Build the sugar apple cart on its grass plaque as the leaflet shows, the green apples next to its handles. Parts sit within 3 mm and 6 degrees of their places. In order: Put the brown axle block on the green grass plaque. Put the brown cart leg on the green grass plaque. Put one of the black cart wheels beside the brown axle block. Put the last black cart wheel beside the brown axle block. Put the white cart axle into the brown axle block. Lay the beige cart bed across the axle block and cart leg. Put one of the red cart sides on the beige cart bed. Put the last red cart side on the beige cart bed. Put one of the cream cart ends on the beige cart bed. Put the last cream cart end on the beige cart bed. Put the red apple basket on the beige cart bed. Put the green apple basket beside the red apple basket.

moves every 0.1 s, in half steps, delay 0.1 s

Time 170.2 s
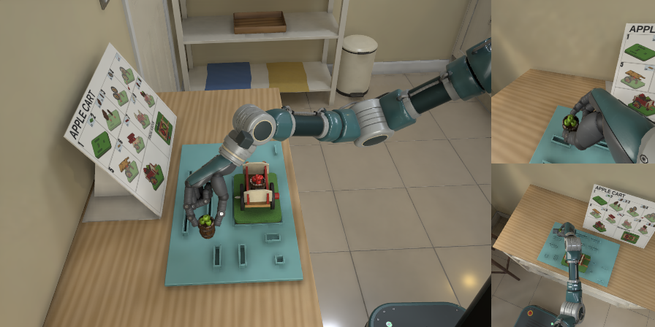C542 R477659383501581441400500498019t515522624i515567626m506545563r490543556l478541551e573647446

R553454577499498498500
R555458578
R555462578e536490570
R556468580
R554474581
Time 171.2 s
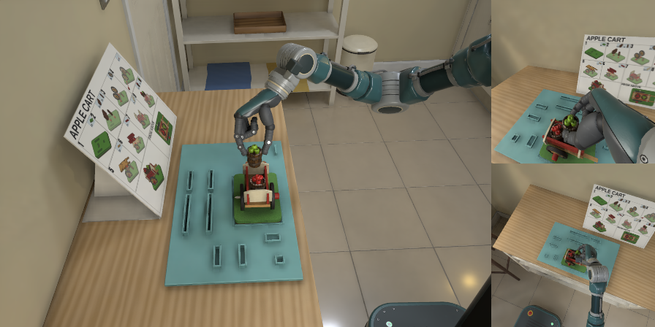C542 R502647421503580441400500496019t515522624i515567626m506545563r490543556l478541551e595647477

R504510501
R504504499
Rt500509499
hold
hold
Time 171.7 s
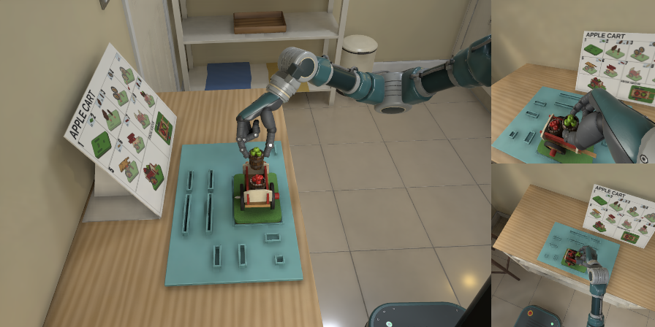C542 R503649422503581441400501496019t515522624i515567626m506545563r490543556l478541551e596647477

R501500497
R502504499
R504506499
R504508499
R503508497
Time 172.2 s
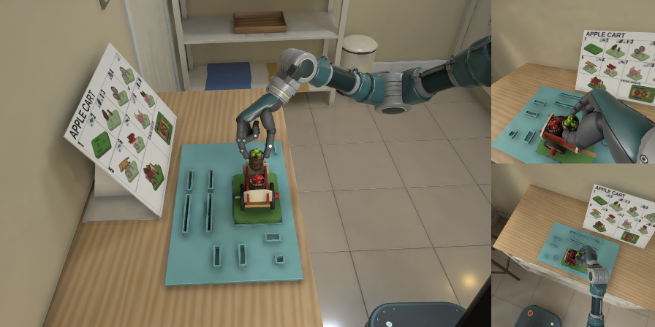C542 R503650422503581441400501496019t514522625i515567626m506545563r490543556l478541551e596647477

R501510497
R501510497
R501510497
R503508497
R504508499
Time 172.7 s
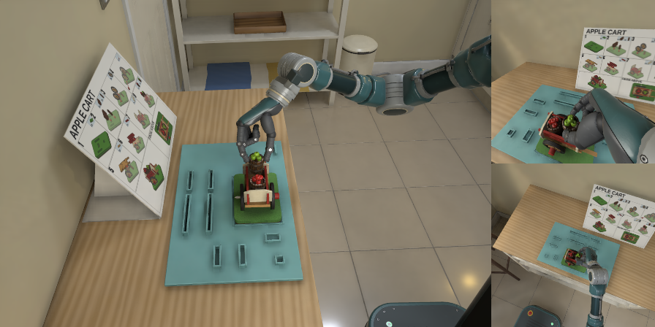C542 R503653422503581441400501496019t514522625i515567626m506545563r490543556l478541551e597648477

R502510499
R502510499
R501510497
R501510497
R503510497
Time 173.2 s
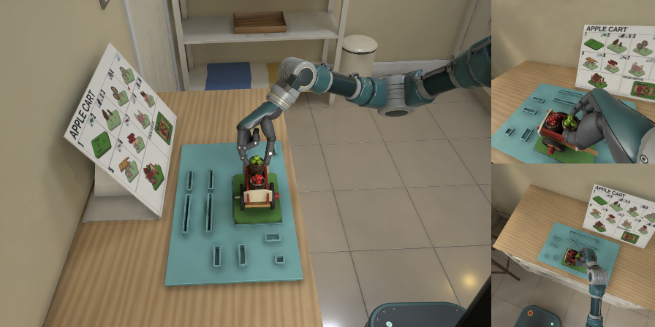C542 R503656422503581441400501496019t514522625i515567626m506545563r490543556l478541551e598649477

R503510497
R502510499
R502510499
R501510497
R503510497
